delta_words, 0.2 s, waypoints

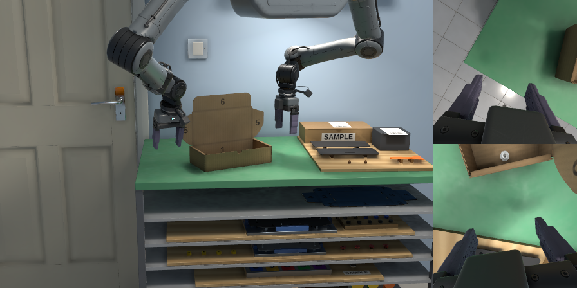R 269 473 2044, 0 100 0, -42 0 91, 94. L -165 462 1765, -13 95 28, 90 0 43, 70. Base. Camera 1442, 0 25 97, 100 0 0

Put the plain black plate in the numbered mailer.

R right 48 up 3 away 18 tipaway 0 L right 0 tipaway 0 B500500500
